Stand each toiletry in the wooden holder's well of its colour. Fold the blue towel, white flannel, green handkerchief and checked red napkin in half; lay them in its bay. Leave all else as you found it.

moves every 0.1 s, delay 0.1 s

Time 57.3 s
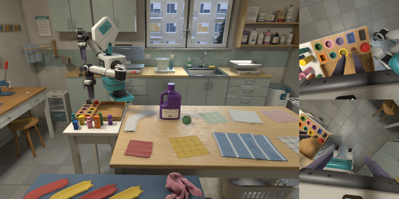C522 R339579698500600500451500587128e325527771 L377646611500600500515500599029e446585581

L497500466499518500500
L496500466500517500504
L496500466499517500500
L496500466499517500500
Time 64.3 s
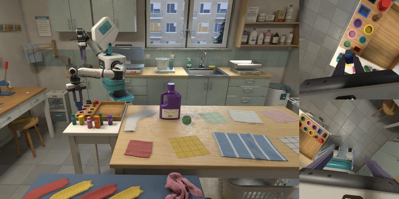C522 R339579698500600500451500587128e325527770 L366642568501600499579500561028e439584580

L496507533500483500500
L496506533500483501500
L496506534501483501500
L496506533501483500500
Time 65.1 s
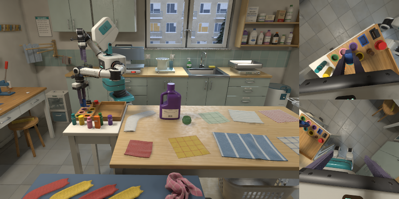C522 R339579698500600500451500587128e325527770 L362647598500600500538500592028e435584580

L497502533501483500500
L497501532501483500500
L498503527500485500500
L498506521500488500500
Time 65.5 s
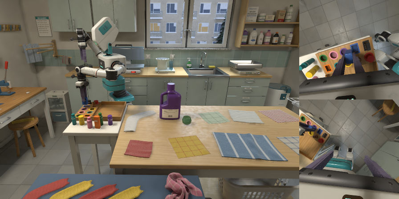C522 R339579698500600500451500587128e325527770 L361649613501600500513500599028e428584580

L499509514501493500500
L500512507
L500511503
L500508501
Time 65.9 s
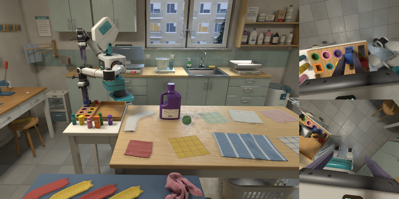C522 R339579698500600500451500587128e325527770 L361653620501600500502500600028e424585580

L500504500
hold
hold
L500500500
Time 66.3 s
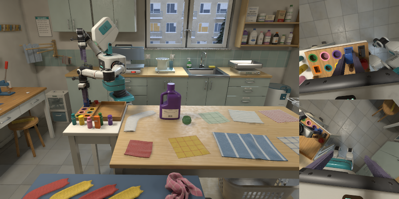C522 R339579698500600500451500587128e325527770 L361655620501600500502500600028e424586580

L500502500500499500500
L499504500
L499505500
L499505500
L500505500
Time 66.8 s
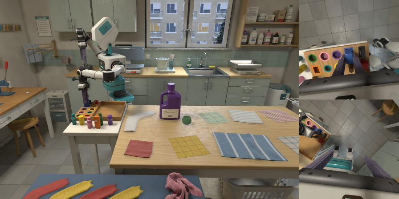C522 R339579698500600500451500587128e325527770 L360656620501600500501500600028e424587580

L500505500
L500505500
L500505500
L500505500
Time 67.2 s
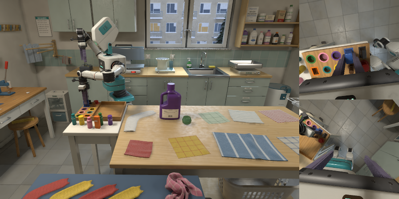C522 R339579698500600500451500587128e325527770 L360659620501600500501500600028e424588580

L500505500
L500505500
L500505500
L500505500
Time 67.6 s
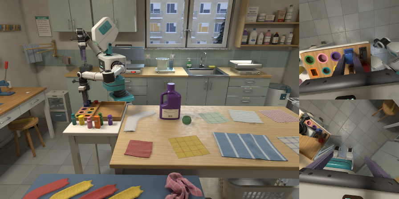C522 R339579698500600500451500587128e325527770 L360661620501600500501500600028e424589580

L500505500
hold
L500500500
hold
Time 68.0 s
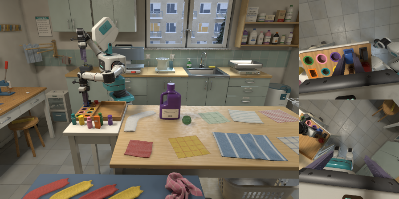C522 R339579698500600500451500587128e325527770 L360662620500600500501500600028e424589580

hold
hold
hold
hold
L500500500500500500509
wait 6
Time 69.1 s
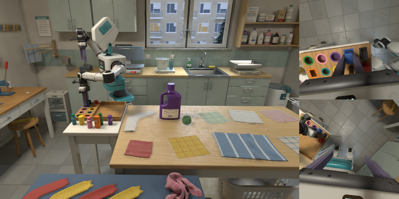C522 R339579698500600500451500587128e325527770 L360662620501600500501500600028e424589580

hold
hold
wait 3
L500495500
L500488500
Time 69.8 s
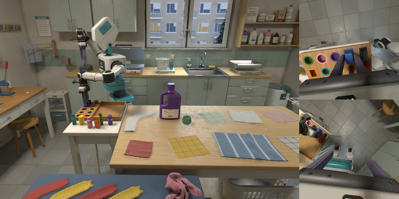C522 R339579698500600500451500587128e325527770 L360662620501600500501500600037e424589580

L500479500500500501500
L501472500
L504470496
L508473491
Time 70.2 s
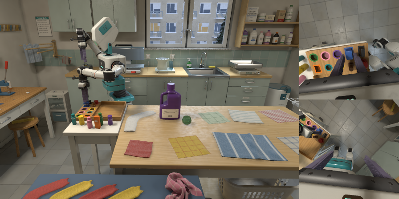C522 R339579698500600500451500587128e325527770 L361652619499600500501500600037e425586580

L517483482
L525494474
L529500470
L529501470500500500503
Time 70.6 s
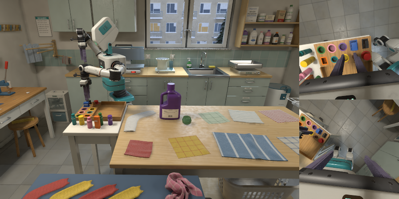C522 R339579698500600500451500587128e325527771 L369646611499600500501500600037e436585580

L529500470
L529500470
L529500470
L529500469499499499500
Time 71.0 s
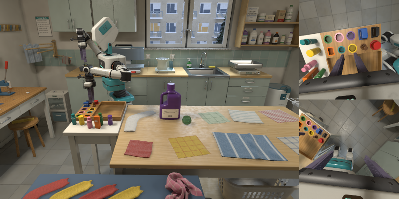C522 R339579698500600500451500587128e325527771 L382646597499600500501500600040e454587583

L529500469
L529500470
L529500470
L529501470500500500503
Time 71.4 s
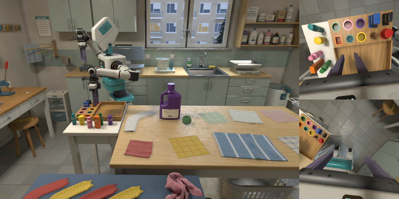C522 R339579698500600500451500587128e325527771 L395646584499600500500500600040e468588589

L529501470e520504513
Re501501499 L529500470e516506511
L529499470
L529500470
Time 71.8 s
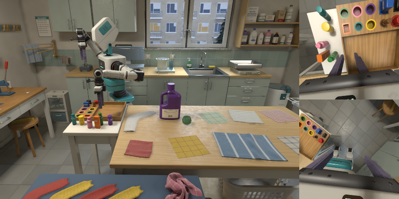C522 R339579698500600500451500587128e325528770 L408646570499600501500499600043e478590595

L529501470499500499500
L527500471
L524500474
L521502478
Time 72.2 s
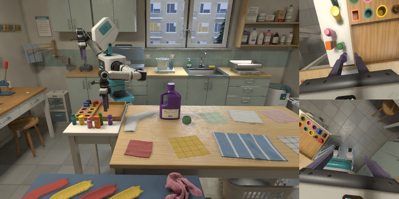C522 R339579698500600500451500587128e325528770 L421646557499600500500500600043e482590599

L515505484
Re500499500 L509508491e501504501
L504509496
L501508498
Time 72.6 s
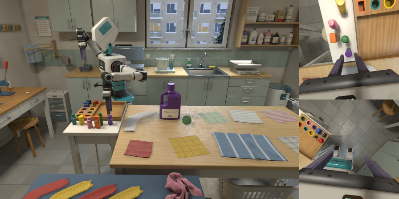C522 R339579698500600500451500587128e325527770 L427649551499600500500500600043e484590600

hold
hold
hold
L500504500
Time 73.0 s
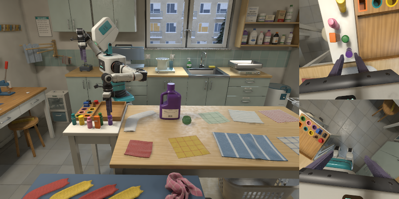C522 R339579698500600500451500587128e325527771 L427650551500600500500500600043e484591600

L500509500
L499515500
L499519500
L499518500
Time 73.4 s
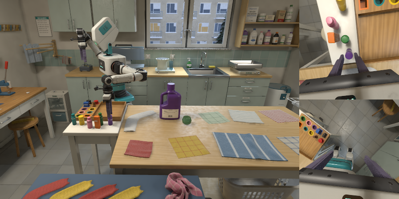C522 R339579698500600500451500587128e325527771 L427655551500600500500500600043e484590600

L500515500
L500511500
L499507500
L499504500
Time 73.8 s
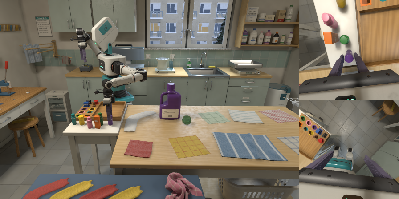C522 R339579698500600500451500587128e325527771 L427661551500600500500500600043e484590600

hold
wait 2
L500500500500500500496
hold
hold
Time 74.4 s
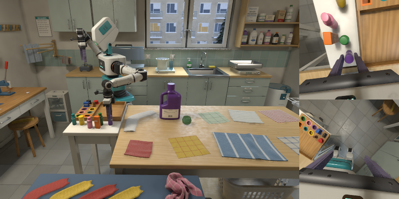C522 R339579698500600500451500587128e325527771 L426662551500600500500500600043e484590600

L500500500500500500496
hold
L500500500500500500496
hold
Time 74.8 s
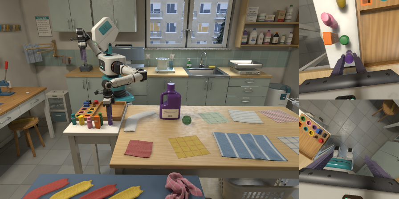C522 R339579698500600500451500587128e325527771 L426662551500600500500500600034e484590600

L500500500500500500496
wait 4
L500494500
L501488500
L500479500
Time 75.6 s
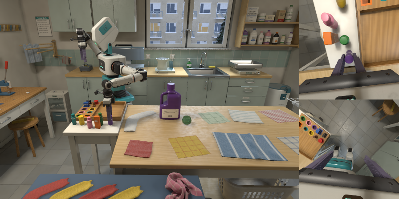C522 R339579698500600500451500587128e325527771 L426661551500600500500500600032e484590600

L499472501501500499500
L496471507
L493475514
L489485525e502504503
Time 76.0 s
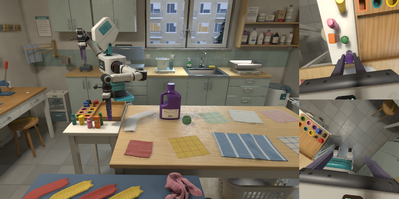C522 R339579698500600500451500587128e325527770 L426650552500600500500500600032e483590599

L484494532e502505502
L478499533
L474500531
L469501527
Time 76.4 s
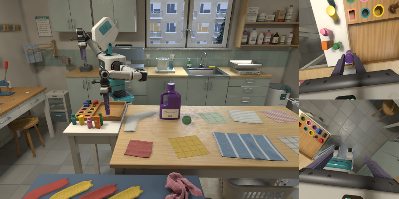C522 R339579698500600500451500587128e325527770 L419646565501600500500500600032e484591600

L466501524
L464501523
L464501523
L464501523
